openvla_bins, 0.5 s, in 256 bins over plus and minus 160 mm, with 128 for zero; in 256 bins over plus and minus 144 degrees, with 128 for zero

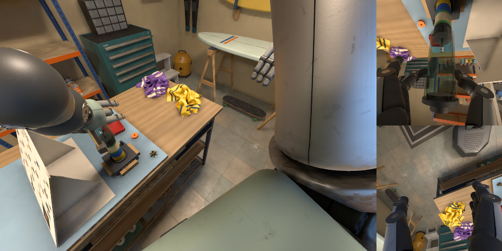R 288 -175 444, 0 67 75, -87 37 -33, 126, tips 0 -75 145, 23 74 147, 0 74 147, -23 74 147. L -291 -17 414, -41 3 91, -82 42 -38, 53, tips 0 40 145, 23 -78 145, 0 -31 146, -23 -78 145. Base. Camera 579, 0 -66 -75

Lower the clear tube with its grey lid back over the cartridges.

128 128 128 128 128 128 255 128 128 128 128 128 128 128 128 128 128 128 128 128 157 161 128 128 128 77 128 128 128 128 128 128 128 128 128 128 128 128 128 128 128
